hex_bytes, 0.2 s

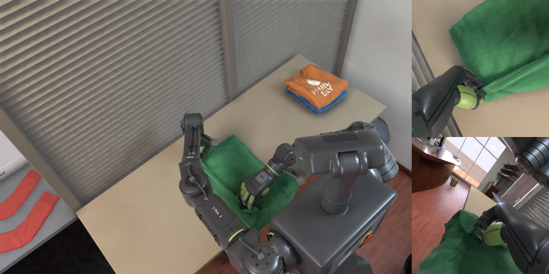R 22 1246 628, -32 91 -27, -76 -42 -50, 0, tips 17 46 122, 23 58 125, 4 53 124, -13 51 122, -27 53 109. L -185 1256 841, -45 82 -36, -55 -57 -61, 0, tips 17 -44 122, 22 -59 125, 4 -58 125, -13 -53 122, -28 -56 109. Base. Camera 1290, -9 79 60, 99 12 0

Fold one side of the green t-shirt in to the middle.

8047E37FF7E37FB7FBFFF8008008008008008008008008008008008008008008007FE7EC8037D880A80AFFF800800800800800800800800800800800800800800800800800800
